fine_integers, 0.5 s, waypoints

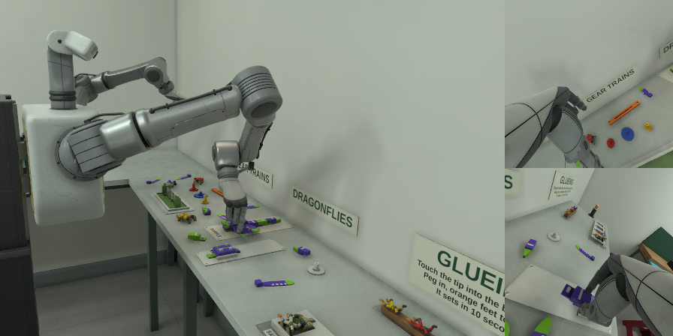R 482 -197 77, 0 1 -100, -25 -97 -1, 10, tips 15 31 134, 17 66 135, 7 48 68, -11 47 60. L 536 364 306, 0 0 -100, -100 0 0, 73, tips 9 10 133, 16 -112 134, 6 -47 80, -11 -44 72. Base. Camera -76 -1167 545, 51 82 -25, 85 -52 4
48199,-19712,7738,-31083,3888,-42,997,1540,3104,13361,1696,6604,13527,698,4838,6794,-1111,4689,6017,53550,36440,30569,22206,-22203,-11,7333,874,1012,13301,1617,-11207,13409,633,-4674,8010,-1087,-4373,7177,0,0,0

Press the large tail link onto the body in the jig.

47413,-21518,4584,-31365,1917,19,0,2009,7231,11383,2543,2549,11218,693,4789,6830,-1109,4627,6057,53625,36489,30498,22220,-22213,-17,7364,877,992,13309,1604,-11235,13475,643,-4728,8080,-1104,-4363,7190,-9,0,-2
